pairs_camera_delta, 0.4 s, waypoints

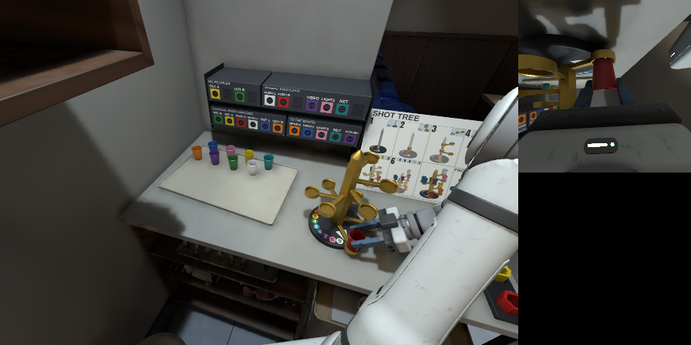R 270 179 650, -80 33 50, -22 62 -75, 42. Base. Head -6 39. Camera 621, 0 -77 -63

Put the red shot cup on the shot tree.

position x=+0 y=+0 z=+0 rotation rx=+0.0 ry=+0.0 rz=-0.1 grip=+15 | base forward=+0 left=+0 turn_left=+0.0
